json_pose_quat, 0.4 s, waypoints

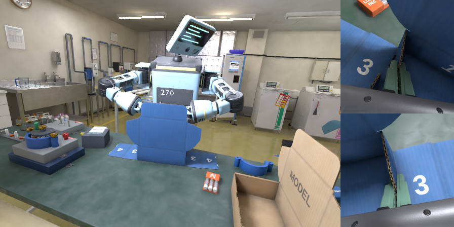R 504 -111 23, 53 0 -85, 1 -100 0, 3. L 505 106 48, 65 19 -73, 31 -95 3, 2. Base. Camera 1256 126 449, -96 -12 -27, -14 99 6
{"right": {"position": [0.504, -0.111, 0.023], "rotation": [0.002, -0.961, -0.004, -0.275], "gripper": 0.003}, "left": {"position": [0.505, 0.106, 0.048], "rotation": [0.044, -0.919, -0.149, -0.364], "gripper": 0.002}, "base": [0.000, 0.000, 0.000]}

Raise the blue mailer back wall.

{"right": {"position": [0.504, -0.111, 0.019], "rotation": [0.001, -0.960, -0.004, -0.279], "gripper": 0.000}, "left": {"position": [0.506, 0.106, 0.047], "rotation": [0.042, -0.919, -0.150, -0.362], "gripper": 0.012}}
